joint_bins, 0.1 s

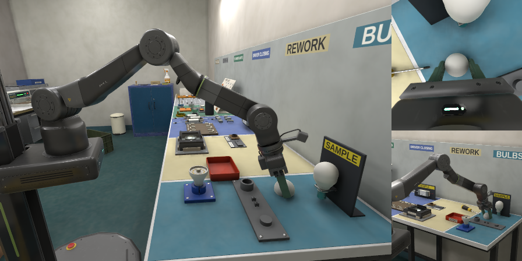R joints 28 74 42 -2 43 6, 722 -427 820, 30 -19 -93, -54 -84 0, 58. Torso joints 480. Camera 309 -865 1169, 29 91 -29, 95 -31 -2

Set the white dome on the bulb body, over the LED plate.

128 127 128 128 129 128 132 128
